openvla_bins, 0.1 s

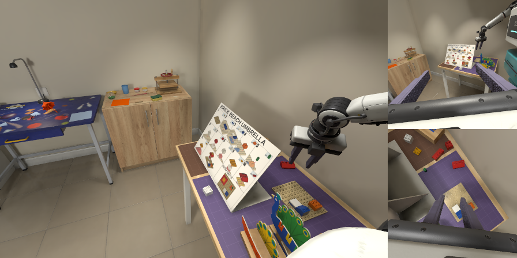R 383 120 616, 14 62 78, 92 21 -33, 43. L -402 209 123, 59 -28 76, 80 28 -52, 128. Base. Head -37 32. Camera 620, 0 -85 -53

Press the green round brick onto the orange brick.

126 123 136 128 121 124 64 128 128 128 128 128 128 255 128 128 128 128 128
